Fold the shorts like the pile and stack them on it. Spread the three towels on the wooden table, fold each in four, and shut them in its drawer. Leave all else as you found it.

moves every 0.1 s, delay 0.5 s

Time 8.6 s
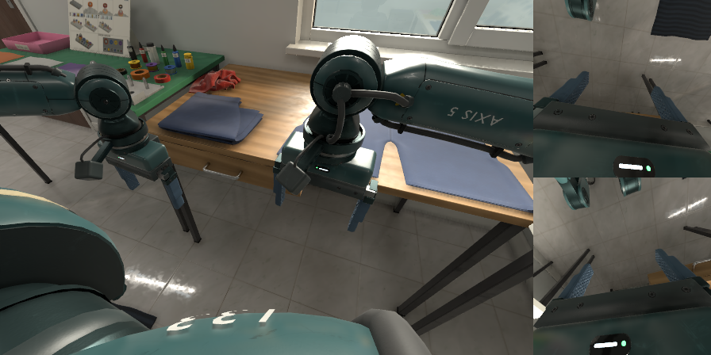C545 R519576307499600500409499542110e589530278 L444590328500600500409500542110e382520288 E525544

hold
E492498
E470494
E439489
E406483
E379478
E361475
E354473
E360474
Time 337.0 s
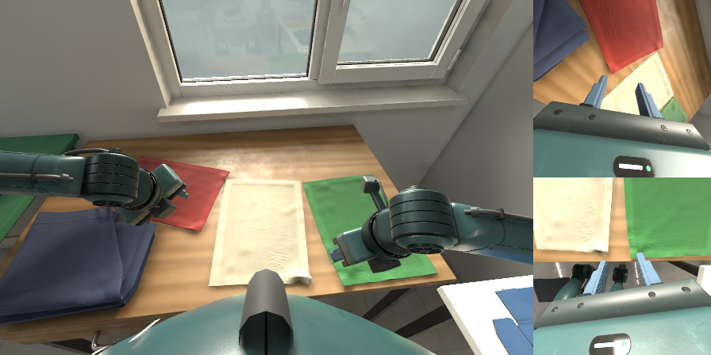C546 R541610304492595529596500529050e619566273 L448605330500588548573468560050e382529281 E500546

R496500501499508502500 L505500505499502501500
R494501502499512503500 L508501508499503502500
R493501502499515504500 L510501509499503502500
R492501502499516504500 L510501509499503501500
R493501502499516504500 L510501509499504501500
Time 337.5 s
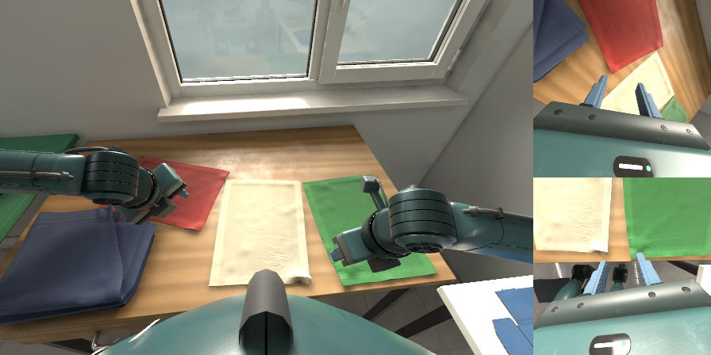C546 R541610304492595529596499529050e619566274 L448605330500588548574468560050e382530281 E500546

R493502502499516504500 L510501509499504502500
R492502502499516504500 L510501509499504502500
R492502502499516504500 L510501509499504501500
R493502502499516504500 L509502509500503501500
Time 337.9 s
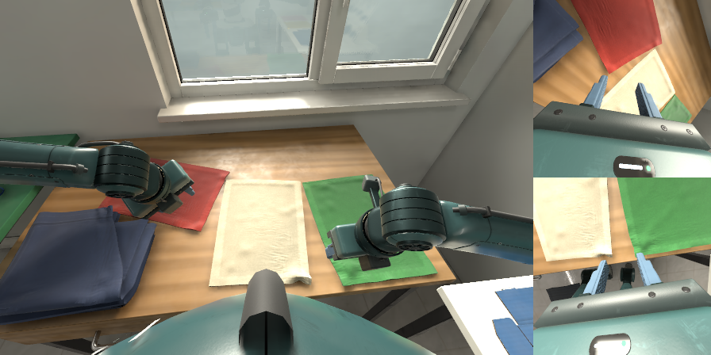C546 R539610304492596528599504512050e616569276 L451605333500588547577470557050e385529285 E500546

R493502502499515504500 L509502509500503502500
R493502502499515503500 L510502509499504502500
R492502502499516504500 L510502509499504501500
R492502502499516504500 L509503508499504501500
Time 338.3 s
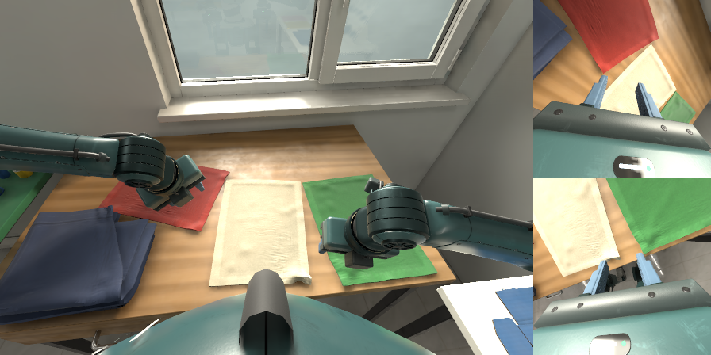C546 R535611305493596528599511487050e612573278 L456606337500589545581473553050e390528290 E500546

R492502502499516504500 L509503508499504502500
R493503502499516504500 L509502509499503502500
R493503501499515504500 L509502508499503502500
R492503501499515504500e491504505 L509503508499504502500
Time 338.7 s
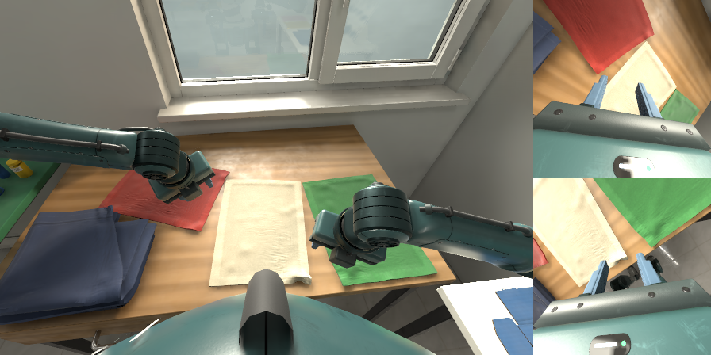C546 R532612306495596528592516464050e607577280 L460606341500590544584476548050e394528294 E500546

R492503501499516504500e492499507 L509503508499504501500e511498507
R493503502499516504500e492500506 L509503508499504501500
R493503502499516504500e493500505 L508503508500504502500
R492503501498515504500e493499506 L508504508499503502500
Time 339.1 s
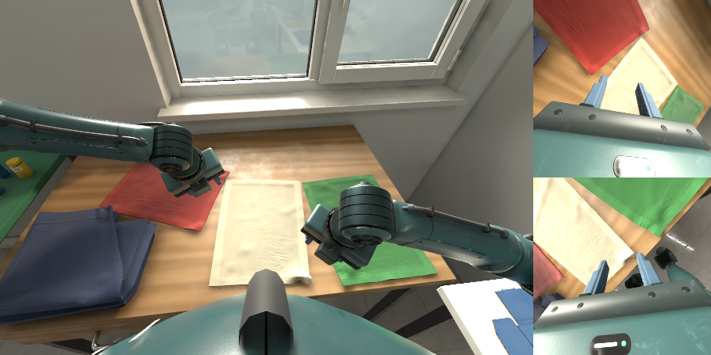C546 R529613307496596528579520442050e602581281 L464608345501590543587479544050e399528297 E500546

R492503501499515504500e493501505 L508504508499503501500
R493503501499516504500e493501505 L509504508499504501500
R493503501499516504500e494498506 L509503508499504502500
R493503501499515504500e493501504 L508503508500504502500
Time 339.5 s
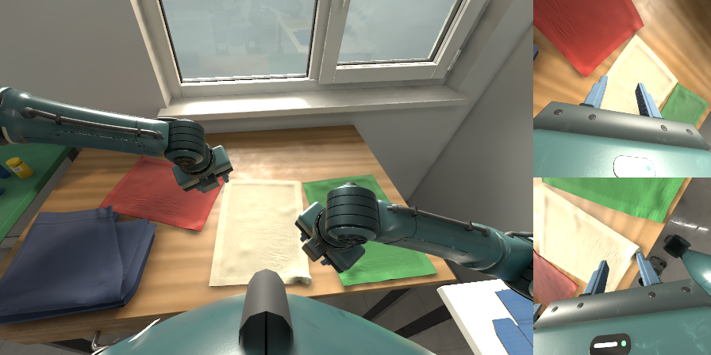C546 R525614308497596527561523424050e599582284 L468609349501591541590481539050e404528301 E500546

R492503501499515504500e491506501 L508504507499504501500
R492504501499516504500e492503503 L508504507499503501500
R493504501499516504500e493499505 L508504508499503502500
R493503501499516503500e492501504 L508504508499504502500
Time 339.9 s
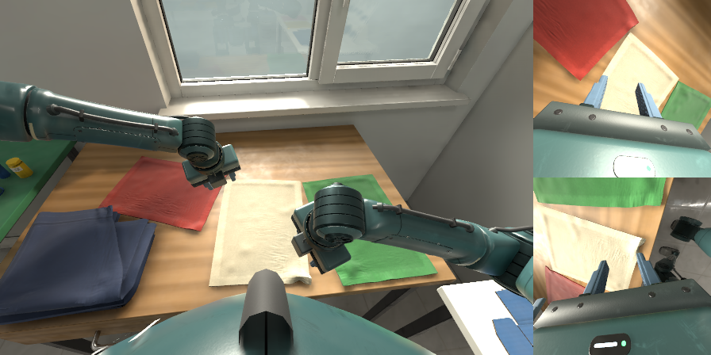C546 R522615308497597526539525411050e596582286 L472611352501592540593484534050e409528303 E500546

R493503501499516503500e491505501 L508504508500504502500
R492504501499516504500e492503502 L508504507500503501500
R493505501500516504500e494499504 L508504507499503501500
R493504501500515503500e493502502 L508504507499504501500
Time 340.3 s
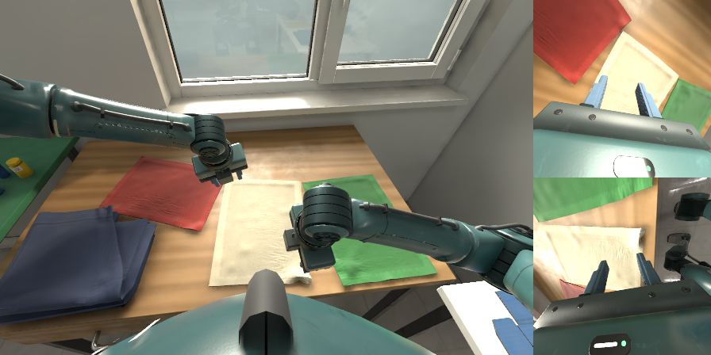C546 R519617309497597525515525404050e592583288 L475612356501592539595487529050e413530306 E500546

R492504501499515503500e491507499 L508505507499504501500
R492505501499516504500e491508498 L507505507499503501500
R493505501500516504500e493504501 L507505507499502501500
R493505501500516503500e494499504 L507506507499502501500
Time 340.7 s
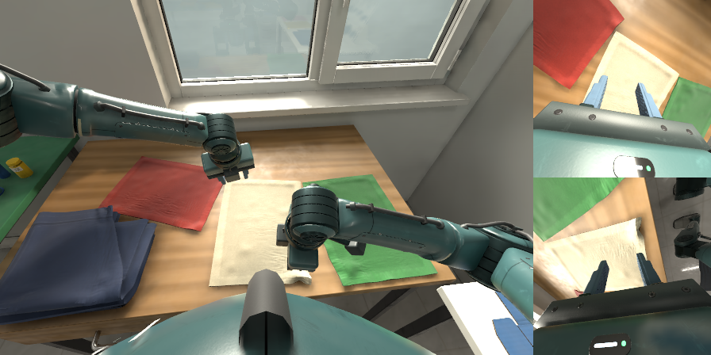C546 R515619309498597524489523403050e589584289 L479614359500593538597490524050e418531308 E500546

R493505501500516503500e492501502 L508507506499503501500
R492506500499516504500 L507507507500503501500
R493506500499516504500 L507507507499503501500
R493506501500515503500 L507508506499503501500
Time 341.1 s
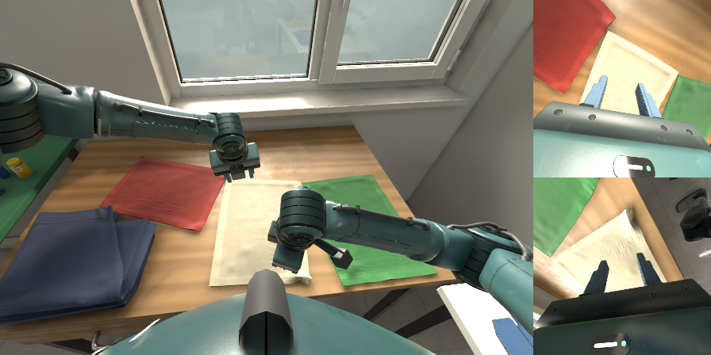C546 R512621310499597523465521409050e585586289 L482616362500593536598492519050e423533309 E500546

R493506501500515503500 L507508506499503501500
R493506501500516503500 L507508507499502501500
R492506500499516504500 L507509506499502501500
R492507500499516504500 L507509506500503501500
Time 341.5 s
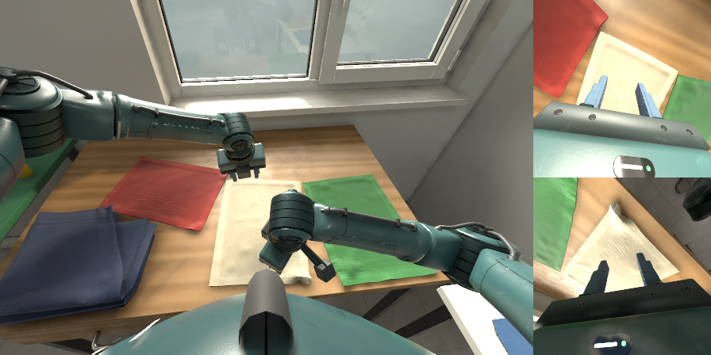C546 R509623310500597523442518420050e582588289 L485619365500594535599494515050e427536310 E500546

R493507500500516503500 L507509506500503501500
R493507501500516503500 L506509507499503501500
R492507501500516504500 L506510506
R493507500500516504500 L507510506499502500500
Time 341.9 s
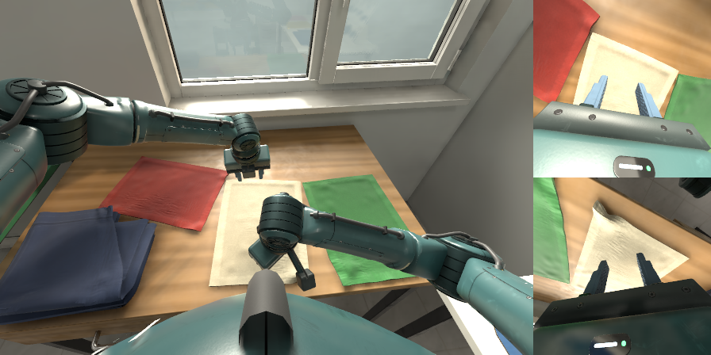C546 R506626310500598522424515437050e577592287 L489623368500594533599496511050e433540311 E500546

R493506500500515503500 L507510506499503501500
R493507500499515503500 L506510506499503501500
R492507500499516504500 L506511506499503501500
R493507500500516504500 L506510505500503501500
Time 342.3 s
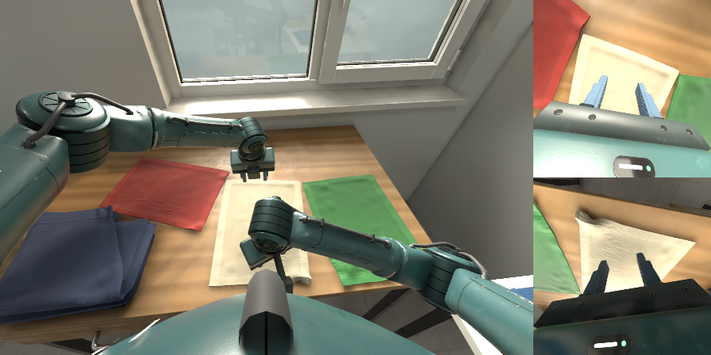C546 R502629311500598521410510457050e573596285 L491627371500595532600498507050e438544312 E500546

R494506500500512503500 L505508504500502501500
R496504500500508501500e496501499 L503505503
R498502501500504501500 L501503501
hold
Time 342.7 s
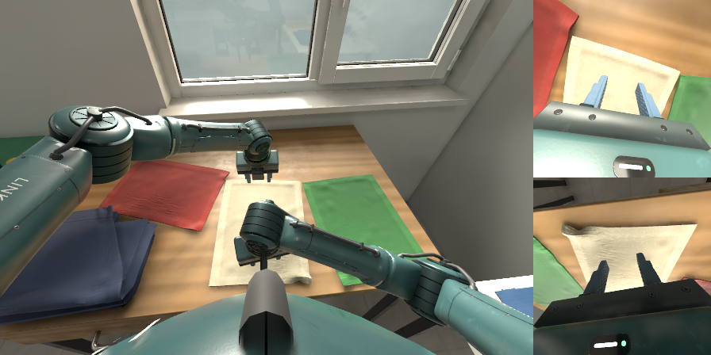C546 R499632311500598520402504480050e568600281 L494631374500595530600499503050e443549311 E500546

hold
hold
R500506500 L500506501500501500500
R500512500 L500512501
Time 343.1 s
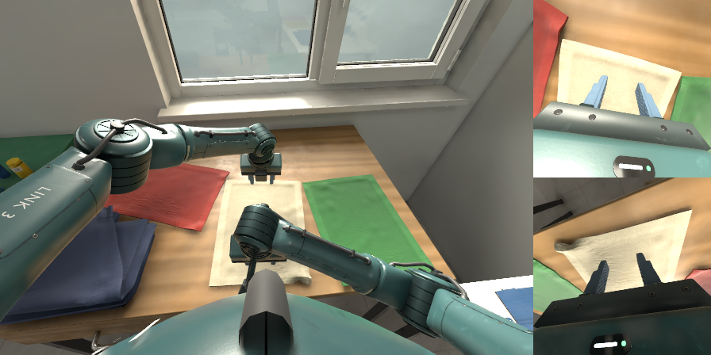C546 R497635311500598519400500500050e565602279 L497635376500596529600500500050e448553311 E500546

R500514500500500499500 L500514500
R500514500 L500513500
R500514500 L501513500
R500513500 L500513500
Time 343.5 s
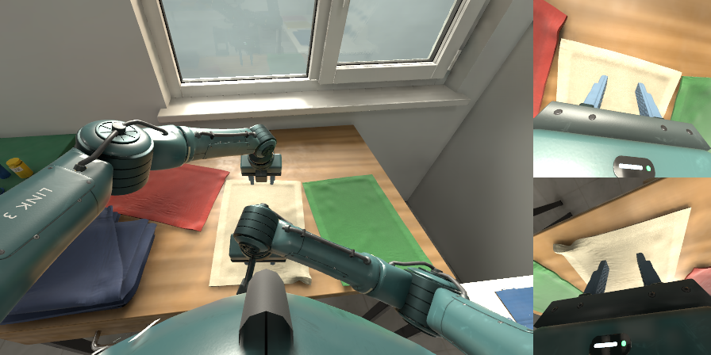C546 R496635311500598519400499500050e566602279 L497635376500596530600500500050e448553311 E500546

R500508500 L500508500
hold
L500500500
R500500500
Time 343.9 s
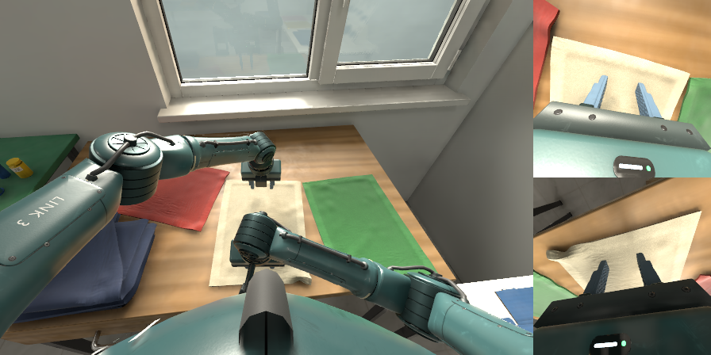C546 R496641311501598519400500500050e566603277 L497641376500596529600500499050e451557309 E500546

hold
R500501500 L500502500
R500502500 L500503501
R500503501 L500503501
R500503501 L500503501
R500503500 L500504501
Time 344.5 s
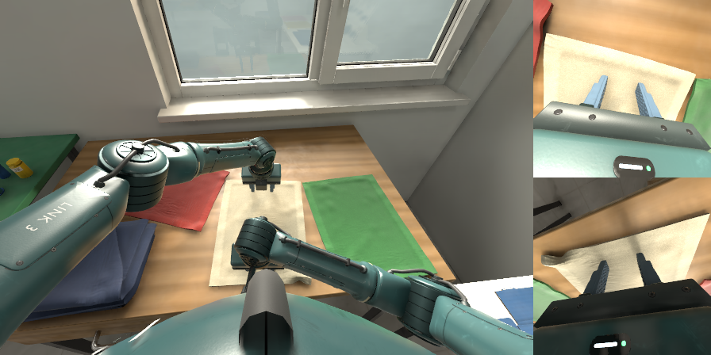C546 R496644311500598519400500500050e566603276 L497644376500596530600500499050e452560309 E500546

R500503500 L500504501
R500503501 L500505501
hold
hold
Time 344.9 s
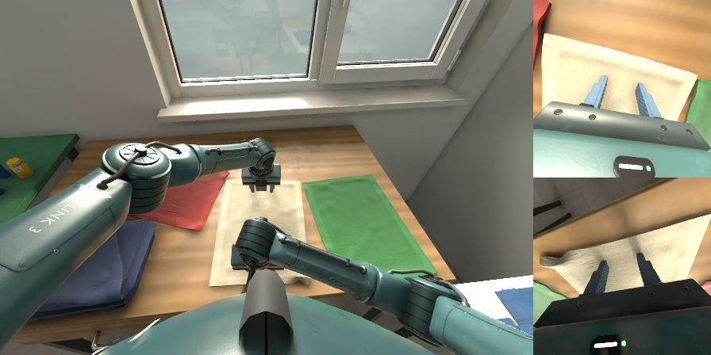C546 R496645311501598519400500501050e566604276 L497645376500596529600500499050e453561308 E500546

R500503501500500500490 L499505500500500499490
R500503500500500500490 L499505500500500499490
L500504500
R501503500500500499503
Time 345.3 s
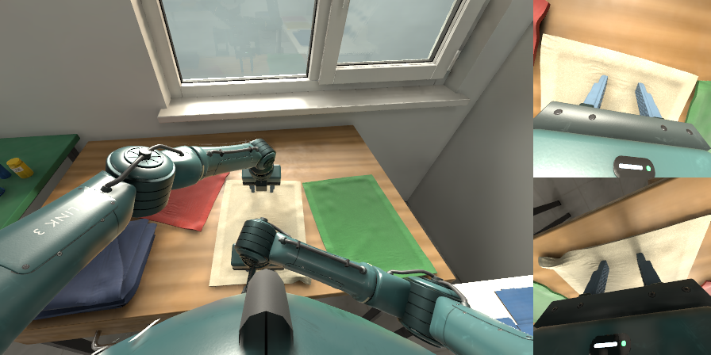C546 R496646312500598520400500500050e566604276 L497646377500595530600500499050e454562308 E500546

R501504500500500499493 L500505500499500500492
hold
R501503500
L500505499500500500503
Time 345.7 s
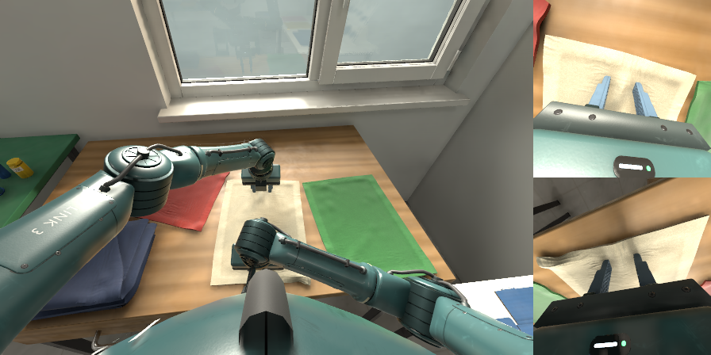C546 R496646312500598520400500500040e566604276 L497646377501595530600500499041e454562308 E500546

R501504500499500500492 L500505499500500500493
hold
R502503500
R501503500500500499503
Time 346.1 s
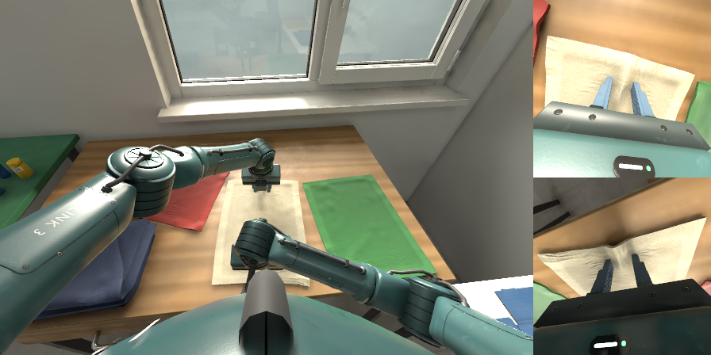C546 R496646312500598520400500500034e566604276 L497646378500596530600500499033e454562308 E500546

R501504500500500499493 L500505499499500500492
hold
R501503500499500500490
hold
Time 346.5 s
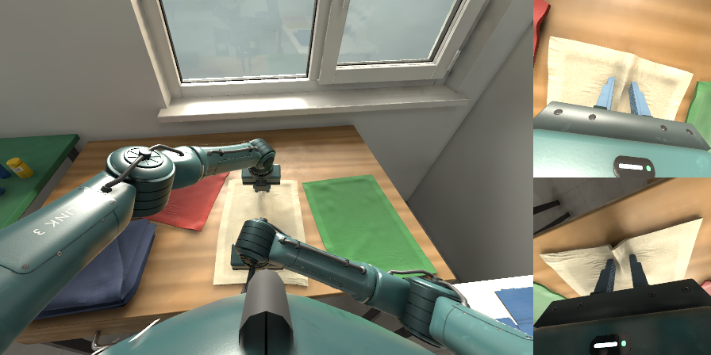C546 R496646312500598520400500500026e566604276 L497646378500595530600500499027e454562308 E500546

R501504500500500500494 L500505499500500500492
hold
hold
hold
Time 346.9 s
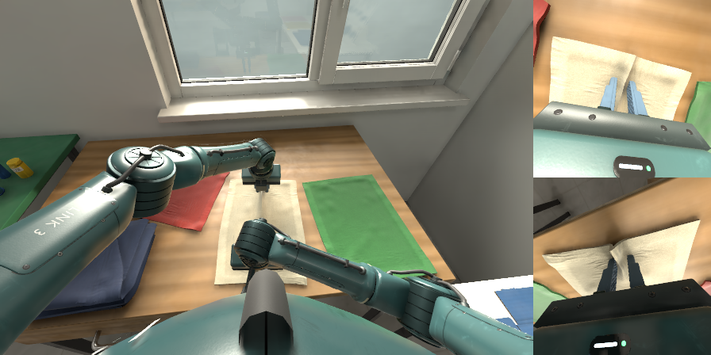C546 R496646312500598520400500500019e566604276 L497646378500596530600500499019e454562308 E500546

R501503500499500499493 L499505499499500500495
R501503500499500499493
R500504500
R500504500500500500503
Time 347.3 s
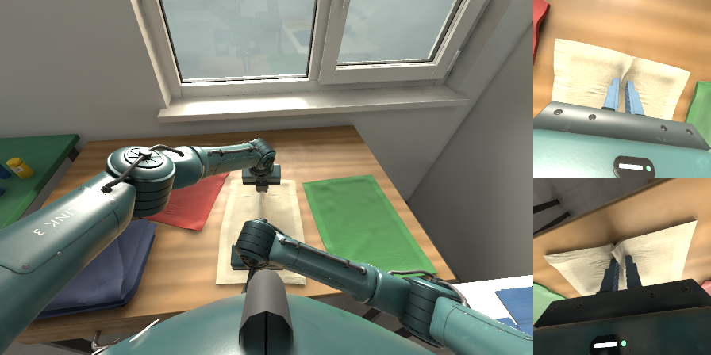C546 R496646312500598521400500500013e566604276 L497646378500595530600500499012e454562308 E500546

R500503500500500500495
hold
hold
hold
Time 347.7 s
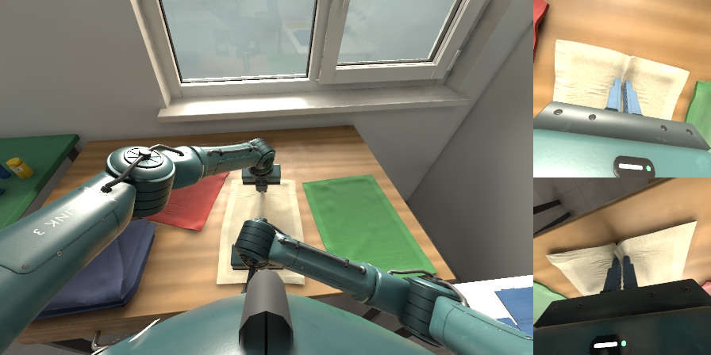C546 R496646312501598520400501500006e566604276 L497646377501595530600500499006e454562308 E500546

hold
R501504500 L499506499
hold
L499505499
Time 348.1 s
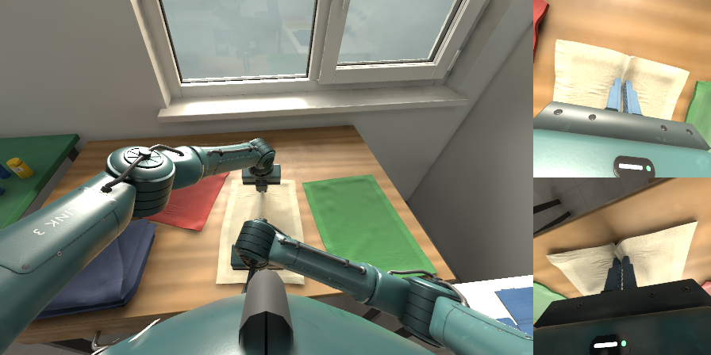C546 R496646312500598520400500500004e566604276 L497646378501595530600500499006e454562308 E500546

hold
hold
R500503500
hold
hold
R501504500
hold
hold
R500503500 L499506499
hold
R501504500 L499505499
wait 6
L499506499
hold
L499505499
hold
hold
hold
R500503500
hold
L499506499
R501504500
L499505499
hold
hold
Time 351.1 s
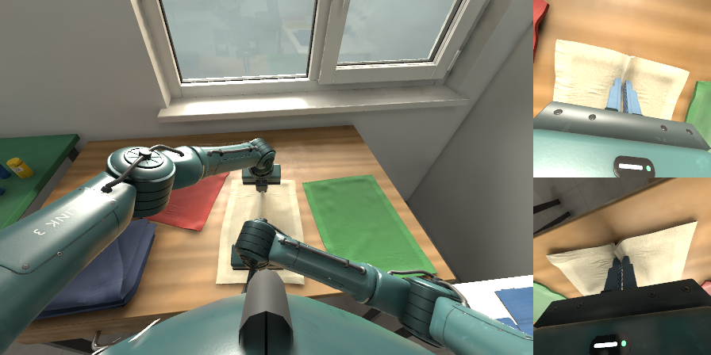C546 R496646312501598520400501500004e566604276 L497646378501595530600500499006e454562308 E500546

hold
R501503500
hold
R500504500 L499506499
hold
L499505499
hold
hold
hold
R501503500
hold
L499506499
R500504500
L499505499
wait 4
R501503500 L499504499
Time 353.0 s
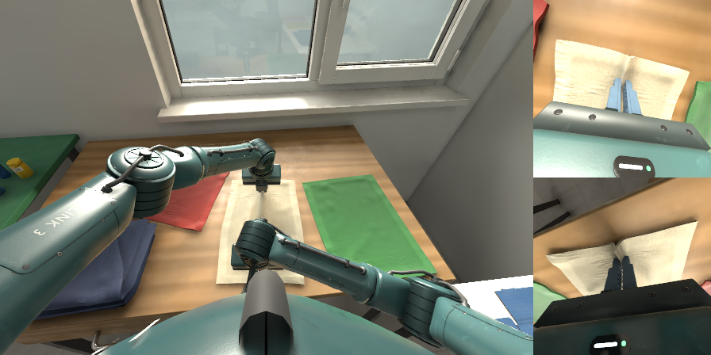C546 R496646312501598520400500500004e566604276 L497646378501595530600500499006e454562308 E500546

R501502500 L499503499
R500500500 L499502499
R500498500 L499500499
R500495500 L499495500
R500490500 L499490500
R500484500 L500484500
R500479500 L500479500
R500476500 L500476500
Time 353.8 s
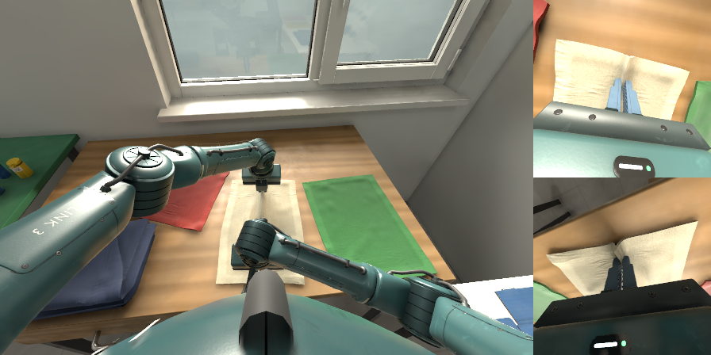C546 R496645312501598520400501500004e566604276 L497646377501596530600500499006e454562308 E500546

R500474500 L500474501
R500474500 L500473501
R500474501e498489515 L500474500
R500478501e501485519 L500477500
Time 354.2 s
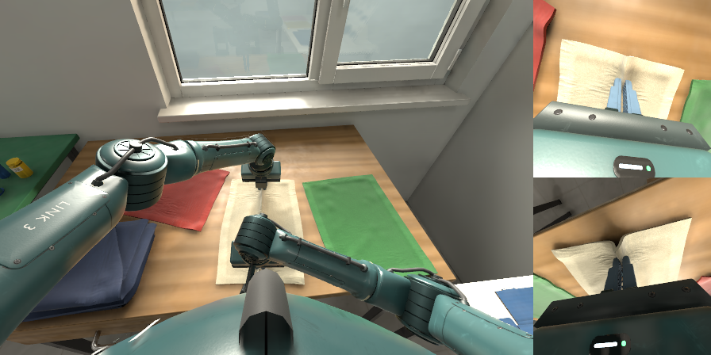C546 R496641311500598520400500500004e566603277 L497641377500596529600500499006e451559309 E500546

R501481501e503485518 L500481500
R501484500499499500500e503488514 L499484500500499500500e496487501
R502487499500498500500e504490510 L497486500500498500500
R505489499500496500500e508490508 L493489500500495500500
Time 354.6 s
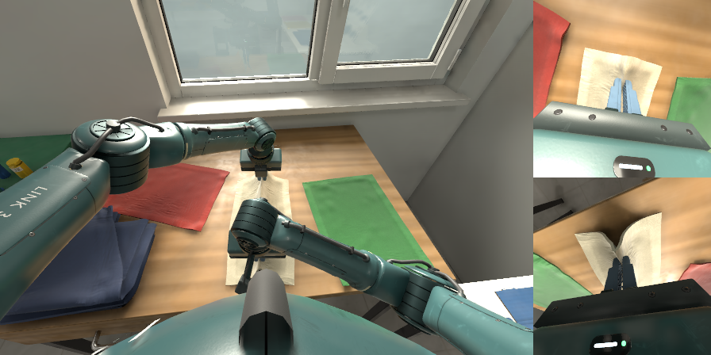C546 R496630311500598520400500500004e564601280 L497630377500596529600500499006e447552311 E500546

R507490500500493500500e511489509 L490491499500493500500
R509491501499490500500e516486511 L487490498500490500500
R511491501499488500500e520482512 L485490497500488500500
R513491501500486500500e523479511 L482491496500486500500
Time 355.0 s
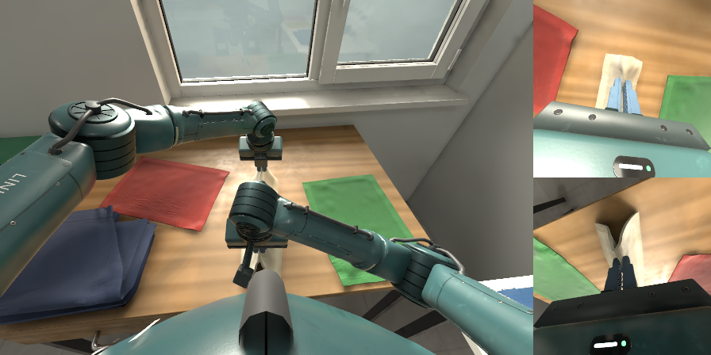C546 R496620312500598520400500499004e565595287 L496621377500596529600500500006e445545312 E500546

R513492502500485500500e525478509 L480492494500485500500
R514493504500484500500e525478508 L479493493500485500500
R514494504499484500500e523482504 L479494493499484500500
R513495505499484500500 L480495492499484501500
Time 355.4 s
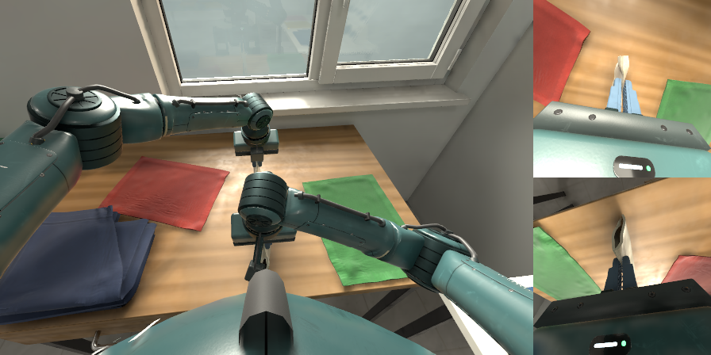C546 R499616311498598520401500489004e570590292 L492616376497596529599500510006e441541312 E500546

R513495507500483500500 L480495491500484501500
R513496508500483500500 L481496489500484500500
R512497509500484500500 L482497488500484500500
R511498509500485500500 L483498488500484500500
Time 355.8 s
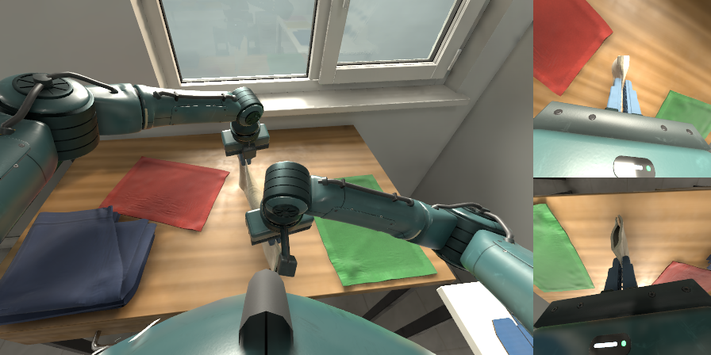C546 R505612313494598519406500467004e580580296 L484612374491595528595499532006e435537312 E500546

R510499510500485500500 L484499488499485500500
R509500511500485500500 L485499488499485500500e493493498
R508500511500485500500 L487500488500486500500e493494498
R508500511500486500500 L487500487500486500500
